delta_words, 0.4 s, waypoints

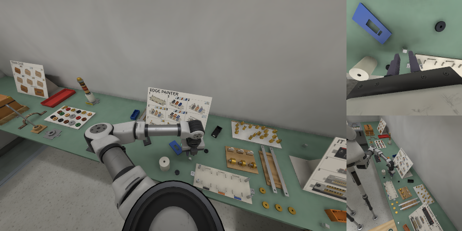R 97 616 300, 1 100 0, 100 -1 9, 24. Base. Head 0 46. Camera 689, 0 72 70, 100 0 0

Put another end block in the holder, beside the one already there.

R right 1 down 28 near 5 cw 23 B500500500
